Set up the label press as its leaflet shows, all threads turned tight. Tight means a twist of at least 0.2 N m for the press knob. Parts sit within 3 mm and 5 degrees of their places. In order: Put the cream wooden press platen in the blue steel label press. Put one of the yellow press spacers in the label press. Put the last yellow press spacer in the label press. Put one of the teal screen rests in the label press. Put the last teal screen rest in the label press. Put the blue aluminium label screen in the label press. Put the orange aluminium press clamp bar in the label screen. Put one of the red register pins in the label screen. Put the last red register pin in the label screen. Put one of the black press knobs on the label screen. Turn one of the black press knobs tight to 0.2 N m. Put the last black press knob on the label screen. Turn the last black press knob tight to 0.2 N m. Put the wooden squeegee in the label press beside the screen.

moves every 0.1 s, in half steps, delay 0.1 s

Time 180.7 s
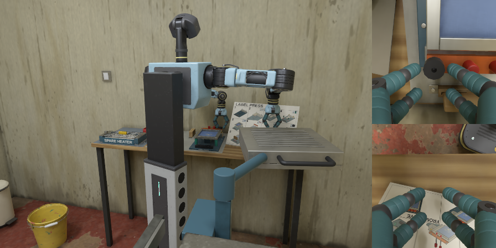C514 R623597617500600500404500527021t519482631i519518631m481518631r481482631e607524544 L561618705500600500404500527032t519524631i519476631m481476631r481524631e487542693

L497498499500502500500t500494499i500510500m500510500r500490500
L497498499500504500500
L499498498500510500500t500495500i500505500m500505500r500496500
L499498498502520499500t500501500i500499499m500504500r500496500
L504498495502556499500t500484494i500525489m500522490r500479490
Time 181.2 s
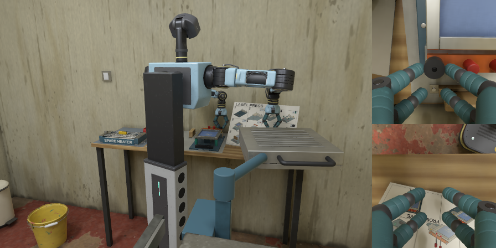C514 R622597617500600500404500527021t519482631i519518631m481518631r481482631e607524544 L561618705500600500404500529024t519520631i519481632m481484631r481516631e488542693

L508500490500596500500t500470483i500545470m500540471r500459472
L512498486500624500500t500462474i500553452m500545455r500455456
L510498482500636500500t500465477i500551455m500537464r500463465
L508498479500640500500t500466478m500536466r500464466
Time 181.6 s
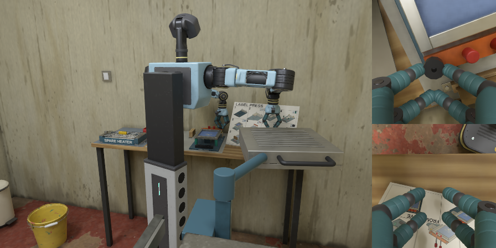C514 R623597617500600500404500527021t519482631i519518631m481518631r481482631e607524544 L563618704500600500426500567018t519517629i519482631m481496626r481505626e489542692

L503498477500642500500t500466479i500550456m500535467r500464467
L497498476500644500500t500467479
L493498476500644500500
L490496478500644500500t500467480i500550458m500535468r500465468
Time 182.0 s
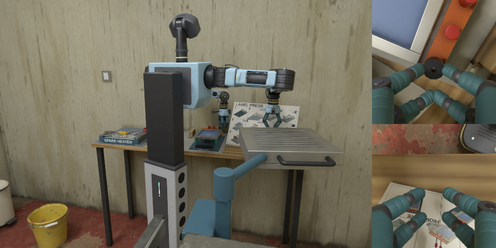C514 R623597617500600500404500527021t519482631i519518631m481518631r481482631e607524544 L565618701500600500497500600018t519517629i519482631m481496626r481505626e491541691

L483496480500642500500
L481498483502642499500
L477498488502642499500r500465469
L474498492502642499500
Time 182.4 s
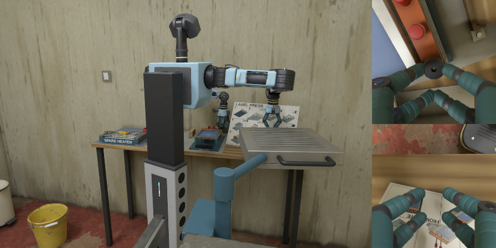C514 R623597617500600500404500527021t519482631i519518631m481518631r481482631e607524544 L563618697500600500571501571018t519517629i519482631m481496626r481505626e489541692

L473498497500642500500
L473498502500642500500
L474498506500644500500m500534469
L476498510500644500500
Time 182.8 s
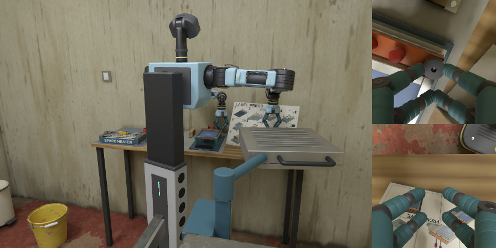C514 R622597617500600500404500527021t519482631i519518631m481518631r481482631e607524544 L559618696500600500600500497018t519517629i519482631m481496626r481505626e486540695

L479498515500636500500
L485498514499596498500
L491498508499554498500
L496498505
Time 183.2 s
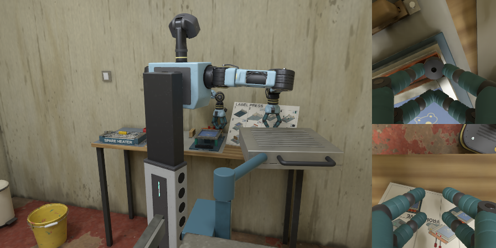C514 R622597617500600500404500527021t519482631i519518631m481518631r481482631e607524544 L556618697499600500571500430018t519517629i519483631m481496626r481505626e483539697

hold
hold
hold
L498498501502492499500t500482492i500530484m500520487r500480487
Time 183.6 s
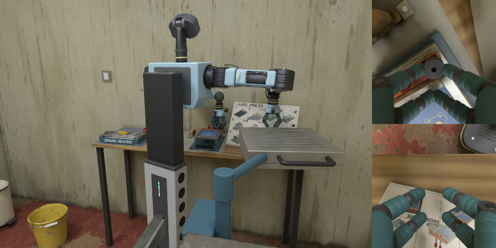C514 R622597617500600500404500527021t519482631i519518631m481518631r481482631e607524544 L556618697499600500564500423018t519517629i519483631m481496626r481505626e483539698

L500498500502480499500t500501500i500501500m500499500r500499500
L505498497502442499500t500502500i500498500m500498500r500502500
L512498493499404498500t500503500i500496500m500497500r500504500
L517498493499374498500t500505500i500495499m500490501r500510501e521500488
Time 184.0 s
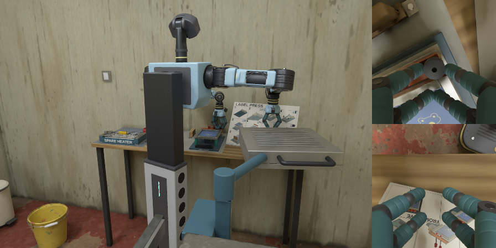C514 R622597617500600500404500527021t519482631i519518631m481518631r481482631e607524544 L556618697499600500577501436024t519520630i519480631m481493627r481507627e483539697

L519498493500362500500t500506501i500495500m500487503r500513503e525502483
L519498496500358500500t500504501i500497500m500487503r500512503
L519498500500356500500t500500501i500499500m500491503r500509503
L518498503502356499500m500494502
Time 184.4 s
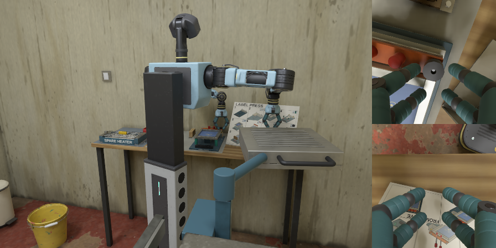C514 R623597617500600500404500527021t519482631i519518631m481518631r481482631e607524544 L560618696500600500600501508034t519526631i519476631m481481630r481519629e486539695

L517498509502356499500r500504501
L514498512502356499500
L510500517500356500500
L507500519500358500500m500499500
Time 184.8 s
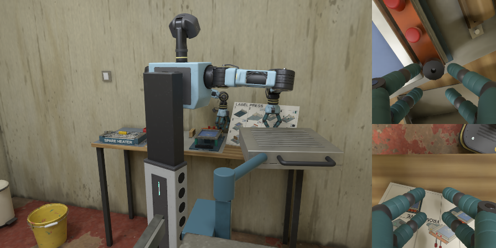C514 R623597617500600500404500527021t519482631i519518631m481518631r481482631e607524544 L563618698500600500562500579032t519524631i519476631m481477631r481524631e489540693

L503498521500358500500
L497498523500358500500
L494498522500356500500
L489498521502356499500
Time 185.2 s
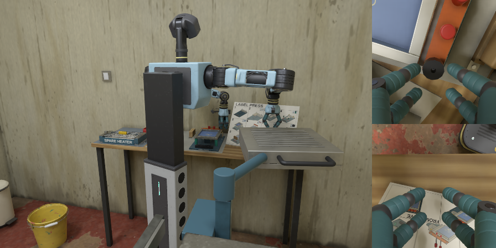C514 R622597617500600500404500527021t519482631i519518631m481518631r481482631e607524544 L564618701500600500485500599032t519524631i519476631m481476631r481524631e491541691

L485498518502356499500
L481498516500358500500
L479498512500364500500
L483498507500402500500
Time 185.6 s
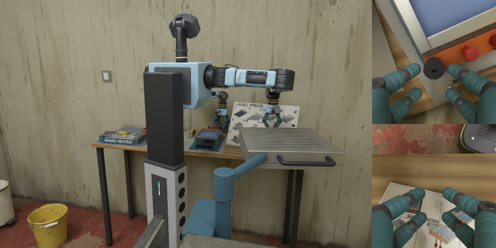C514 R622597617500600500404500527021t519482631i519518631m481518631r481482631e607524544 L562618705500600500418500557032t519524631i519476631m481476631r481524631e489541692

hold
hold
L495500499
hold
